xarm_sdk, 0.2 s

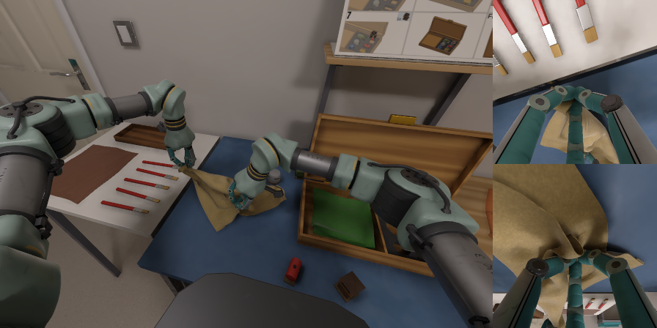R 501 157 18, 0 38 -93, -86 47 19, 3, tips 0 -6 148, 9 8 147, -8 6 149. L 566 365 78, 0 0 -100, 99 17 0, 0, tips 0 6 148, 6 -3 148, -10 -4 147. Base. Head 15 40. Camera 108 24 525, 74 20 -65, 26 -97 0
right.set_servo_cartesian([500.7, 156.9, 18.1, 168.6, 19.1, -122.4])
right.set_gripper_position(18)
right.move_thumb(0.0, -6.4, 147.6)
right.move_index(8.8, 8.0, 147.3)
right.move_middle(-8.4, 5.7, 148.6)
left.set_servo_cartesian([566.1, 365.4, 78.3, 179.9, -0.1, 99.6])
left.set_gripper_position(0)
left.move_thumb(0.0, 6.0, 147.6)
left.move_index(6.0, -2.9, 147.6)
left.move_middle(-9.8, -4.2, 147.0)
base.move(0.0, 0.0, 0.0)
head.move(14.9, 39.9)

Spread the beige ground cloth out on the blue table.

right.set_servo_cartesian([500.3, 156.4, 17.1, 168.6, 18.9, -122.5])
right.set_gripper_position(61)
right.move_thumb(0.0, 12.1, 136.6)
right.move_index(-12.1, -6.9, 132.3)
right.move_middle(15.1, -8.7, 131.6)
left.set_servo_cartesian([566.3, 365.3, 78.4, 179.9, -0.1, 99.6])
left.set_gripper_position(103)
left.move_thumb(0.0, -13.6, 136.0)
left.move_index(-17.5, 10.0, 130.6)
left.move_middle(13.6, 8.5, 131.3)
base.move(0.1, -0.1, 0.0)
